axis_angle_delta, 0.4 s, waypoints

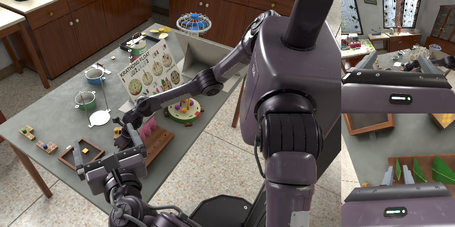R 590 -65 54, 26 20 -94, -37 -88 -29, 25. L 457 259 590, 57 -82 -7, -82 -58 0, 110. Base. Camera 246 594 1041, 13 -69 -71, -98 -19 0

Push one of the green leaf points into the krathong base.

right position: 0.0 0.0 0.0; rotation: 0.18 -0.95 -0.26 0.1; gripper: 0.0
left position: 0.0 0.0 0.0; rotation: 0.68 -0.73 -0.08 0.1
base: 0.0 0.0 0.0
